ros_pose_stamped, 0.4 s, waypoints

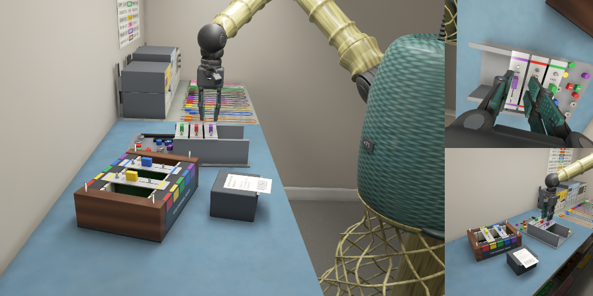R 616 -249 158, 1 0 -100, 99 -12 1, 30. Base. Camera 708 902 511, -11 -92 -38, -99 10 4
pose: {position: {x: 0.6162, y: -0.2488, z: 0.1577}, orientation: {x: 0.748, y: 0.663, z: 0.002, w: 0.002}}
gripper: {position: 0.0304}
base: {forward: 0.0000, left: 0.0000, turn_left: 0.000}

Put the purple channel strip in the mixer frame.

pose: {position: {x: 0.6086, y: -0.2605, z: 0.1396}, orientation: {x: 0.722, y: 0.692, z: -0.001, w: 0.004}}
